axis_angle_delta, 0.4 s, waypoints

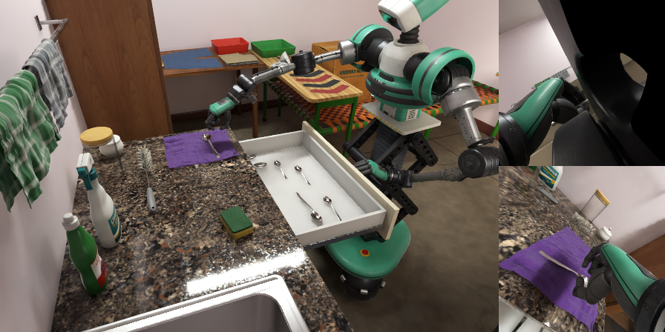R 761 -130 206, 22 2 -98, 96 16 22, 11, tips 18 28 106, 18 66 108, 7 44 74, -10 40 66, -21 39 60. L 253 110 31, 81 -36 -46, -42 19 -89, 0, tips 19 -43 122, 22 -56 125, 5 -47 122, -13 -52 121, -27 -54 110. Base. Camera 999 1000 826, -26 -78 -57, -95 32 -1

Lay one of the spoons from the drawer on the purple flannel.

right position: -4.2 -0.1 1.5; rotation: -0.10 0.35 0.93 18.4; gripper: 1.1; thumb: 0.0 0.0 0.0; index: 0.0 -0.1 0.0; middle: 0.0 0.0 0.0; little: -0.1 0.0 0.0
left position: -0.2 -0.1 0.2; rotation: 0.43 0.43 -0.80 0.2; thumb: 0.3 -3.0 -1.7; index: -0.2 2.1 -1.1; middle: 0.0 0.0 0.0; ring: 0.0 0.0 0.0; little: -0.1 0.1 0.0
base: 0.0 0.0 0.0
